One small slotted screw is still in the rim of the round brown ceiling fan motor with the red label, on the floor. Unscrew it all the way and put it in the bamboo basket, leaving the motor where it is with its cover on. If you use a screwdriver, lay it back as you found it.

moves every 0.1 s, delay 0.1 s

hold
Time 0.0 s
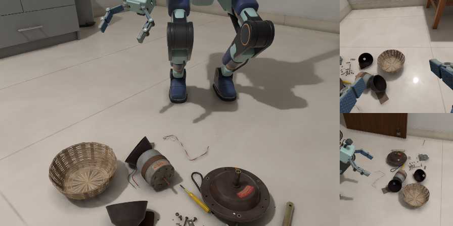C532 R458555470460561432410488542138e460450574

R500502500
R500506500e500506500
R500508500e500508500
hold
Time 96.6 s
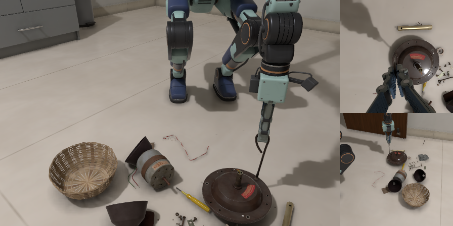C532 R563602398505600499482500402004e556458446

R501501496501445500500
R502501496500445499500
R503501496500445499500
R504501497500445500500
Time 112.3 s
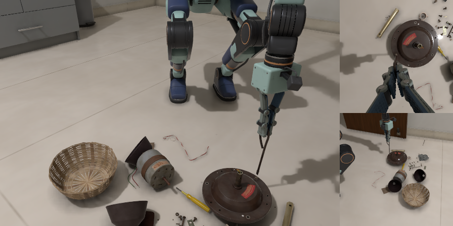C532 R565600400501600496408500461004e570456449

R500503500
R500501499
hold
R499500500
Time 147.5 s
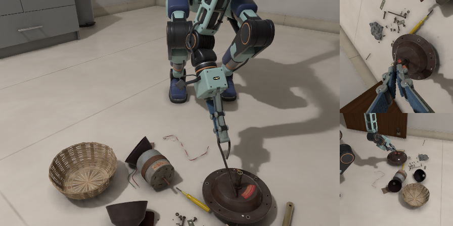C532 R537605400521575437476567571004e547469445

R501508501
R501514502
R501518502
R501523504
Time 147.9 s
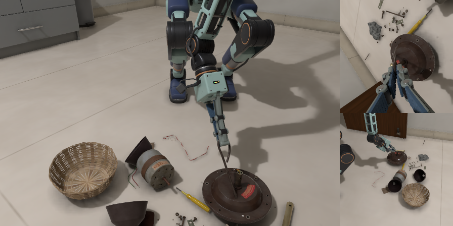C532 R537609400522574436476567570004e547472446

R501526503
R501526503
R501525504
R501524504
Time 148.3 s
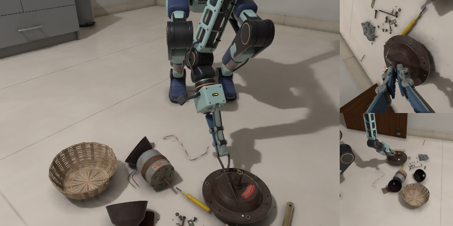C532 R537620401522574436476568570006e546482448

R500523504
R499521505
R498520505
R499518505
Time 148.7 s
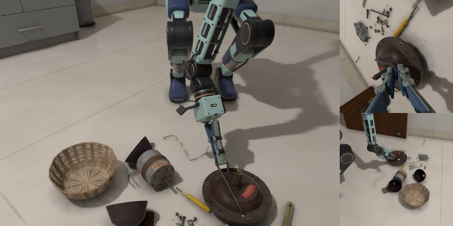C532 R537629403522573436476568570009e545491450

R499517504
R499514503
R499511503
R500508502
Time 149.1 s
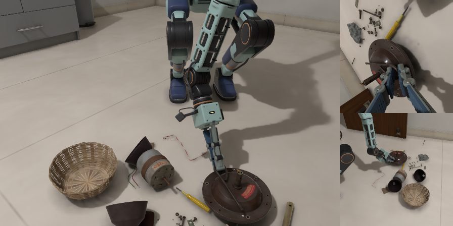C532 R537635404522574436476568570010e543498453

R500505501
R500503501
R500502501501499500500
hold
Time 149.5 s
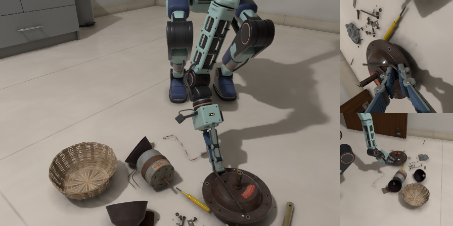C532 R537637404522574436476568570011e543500454

hold
R500501500502500500511
R500500500
hold
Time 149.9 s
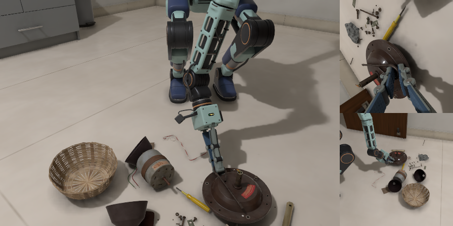C532 R536637405522574437476567570015e543500454

hold
hold
hold
hold
R500500501
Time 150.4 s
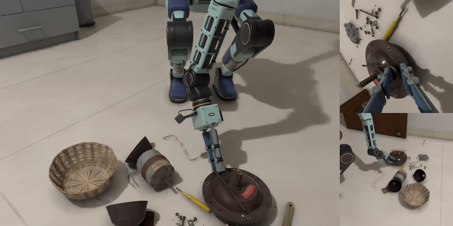C532 R537637404522575437476567571022e543499454

R499499503
R499498504
R499496504
R499495504
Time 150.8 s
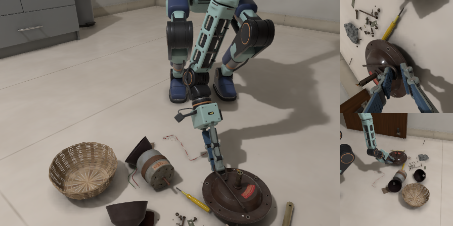C532 R536636406522575437476567571022e543499454

R498494504
R498491505
R498489507
R498492505
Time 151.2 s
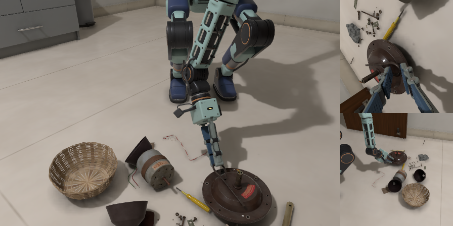C532 R535633408522575437476567571022e543496452

hold
hold
hold
R500498501
R499496503
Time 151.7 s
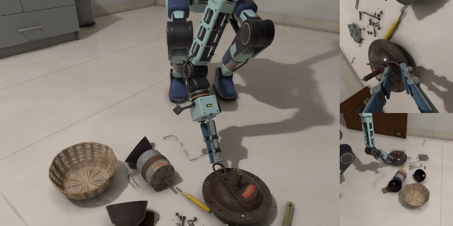C532 R535631409522575437476567571022e543495452

R499492503500502500500
R499489503501503500497
R500489499503507498500
R499493497506511497500
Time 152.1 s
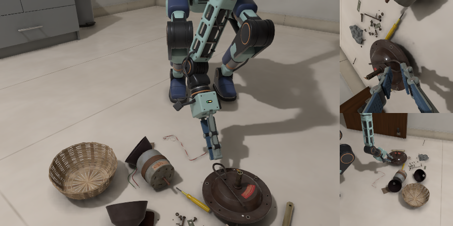C532 R535628410521575437478566571022e544491450

R499497495507514496500
R500500495508515496500
R500501495509516495500
R499500494508516495500
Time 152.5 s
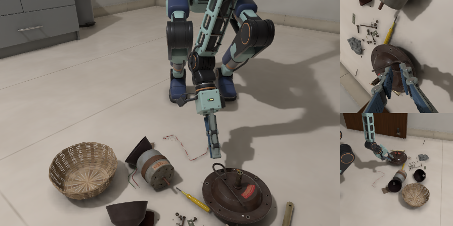C532 R534627408513580442496559580019e544484448

R500501495508516495500
R500501495509516496500
R500501495509516496500
R500500495508516495500
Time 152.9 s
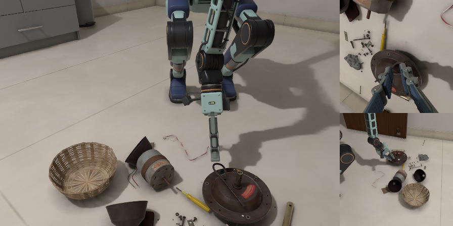C532 R534627406505586450520548585019e542479447

R499501496508516495500
R500501495509516496497
R500500495509516496500
R500500494508516495500
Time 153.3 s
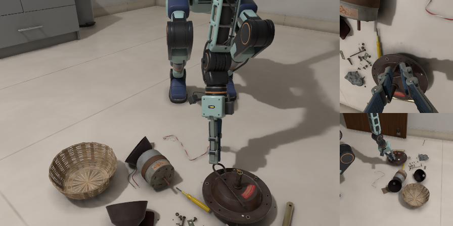C532 R534627404500592460543536583019e539476446

R500501495508516495500
R500501495509516496496
R500501495509516496500
R500501495508516495500
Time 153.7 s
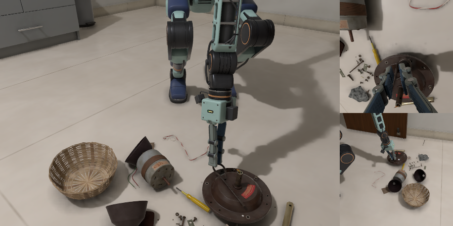C532 R534627401498596473565522573015e537476446

R500501496508516495500
R500500495508516496500
R500500495507515496500
R500501496507514496500
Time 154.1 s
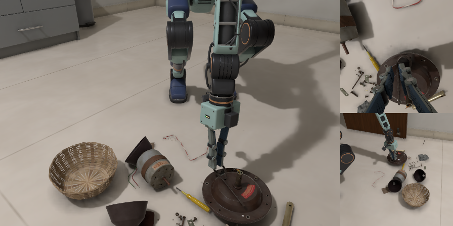C532 R534628399500599485582509557015e536479447

R500501497506511497500
R501500498503507498500
R501500498501503499500
R500500499
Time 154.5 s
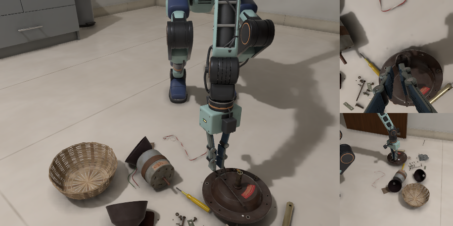C532 R534628398503600493590500543015e535483448

hold
hold
R500502500
R500505500
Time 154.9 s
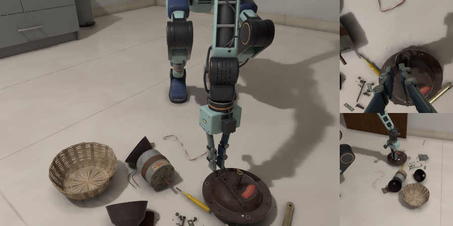C532 R534628398503600494591500542015e535483448

R500508500
R500509500
R500509500
R500508501
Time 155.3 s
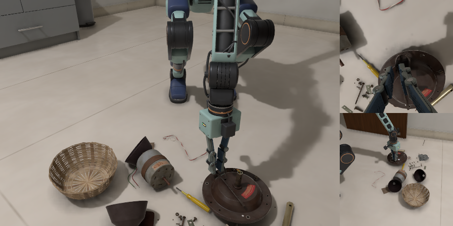C532 R534631398503600494591500542015e535487449

R500505500
R500502499
hold
hold
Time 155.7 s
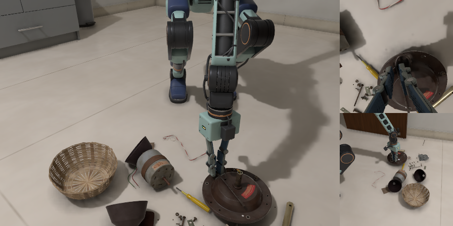C532 R534633398503600494591500542015e535489450

hold
R500500500500500500485
hold
hold
hold
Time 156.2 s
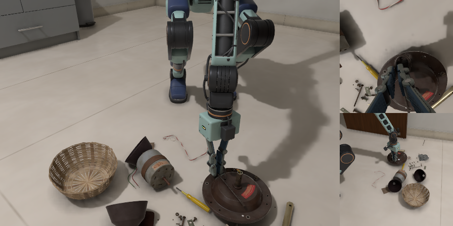C532 R534633398503600494591500542005e535489450

hold
hold
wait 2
R500498500
R498496501
